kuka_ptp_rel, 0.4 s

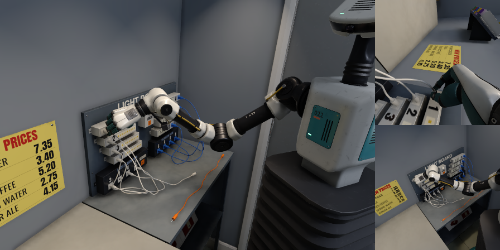R joints 30 32 98 26 -66 -53, 608 -447 306, 52 -56 -65, 76 65 5, 0, tips 17 36 125, 18 53 125, 7 44 68, -10 41 60, -22 40 54. Torso joints 457. Base. Camera 702 439 701, -39 -84 -38, -92 40 6

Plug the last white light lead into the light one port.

PTP_REL {A1 0.66, A2 0.42, A3 -1.48, A4 0.82, A5 0.67, A6 -0.74}
GRIP(0.6)
SET_thumb({thumb_x -0.2, thumb_y -3.4, thumb_z 1.2})
SET_index({index_x -0.4, index_y 3.0, index_z 1.3})
